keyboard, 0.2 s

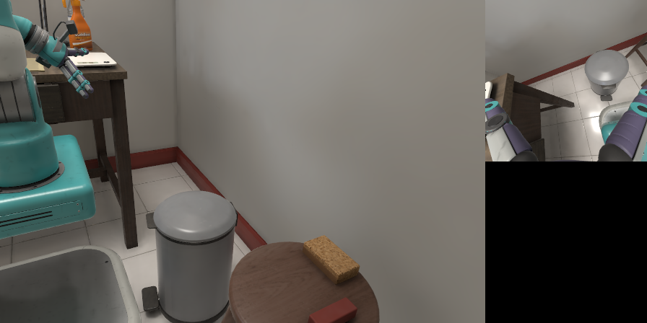R -365 202 849, 64 60 48, 34 34 -88, 106, tips 0 -93 99, 10 93 102, -10 93 102. Camera 956, 3 44 90, 100 -7 0

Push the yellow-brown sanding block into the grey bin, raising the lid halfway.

> d9 f4 s4 k1 e3 j2
